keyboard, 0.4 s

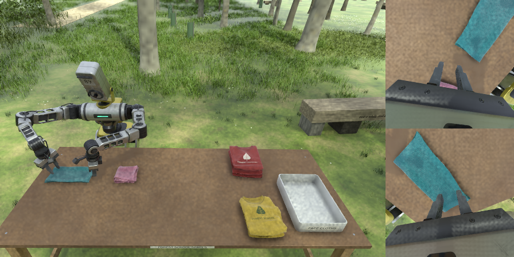R -775 965 1026, 9 98 15, -43 18 -89, 32. L -539 960 1007, -18 97 15, -32 -20 93, 30. Base. Camera 1803, 1 54 84, 100 -2 0

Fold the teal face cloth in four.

R> d37 f1 w11 k1 e14 j5 L> d37 r5 w10 q12 l3 z4
